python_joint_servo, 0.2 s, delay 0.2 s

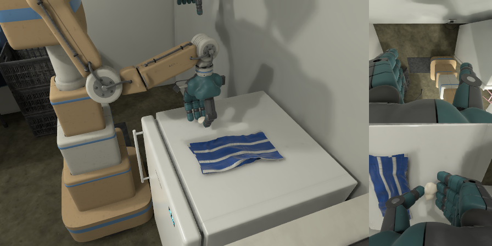R joints 13 21 93 14 -106 -87, 456 -397 53, 1 -10 -99, -1 99 -10, 29, tips 0 -28 180, 43 27 183, 14 27 183, -14 27 183, -43 27 183. L joints 53 18 62 21 -113 98, 646 244 258, 1 0 -100, 1 -100 0, 156, tips 0 97 180, 43 -93 183, 14 -93 183, -14 -93 183, -43 -93 183. Torso joints 685. Camera 140 -1075 667, 25 71 -65, 94 -33 0
right.servo_j([0.226, 0.359, 1.628, 0.242, -1.843, -1.522])
right.gripper.move(0.029)
right.move_thumb(0.000, -0.028, 0.180)
right.move_index(0.043, 0.027, 0.183)
right.move_middle(0.014, 0.027, 0.183)
right.move_ring(-0.014, 0.027, 0.183)
right.move_little(-0.043, 0.027, 0.183)
left.servo_j([0.924, 0.321, 1.085, 0.365, -1.981, 1.716])
left.gripper.move(0.156)
left.move_thumb(0.000, 0.097, 0.180)
left.move_index(0.043, -0.093, 0.183)
left.move_middle(0.014, -0.093, 0.183)
left.move_ring(-0.014, -0.093, 0.183)
left.move_little(-0.043, -0.093, 0.183)
torso.move(0.685)

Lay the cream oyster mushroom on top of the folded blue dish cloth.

right.servo_j([0.238, 0.529, 1.528, 0.440, -1.759, -1.543])
right.gripper.move(0.015)
right.move_thumb(0.000, -0.025, 0.179)
right.move_index(0.043, 0.025, 0.183)
right.move_middle(0.014, 0.025, 0.183)
right.move_ring(-0.014, 0.025, 0.183)
right.move_little(-0.043, 0.025, 0.183)
left.servo_j([0.923, 0.322, 1.085, 0.366, -1.980, 1.715])
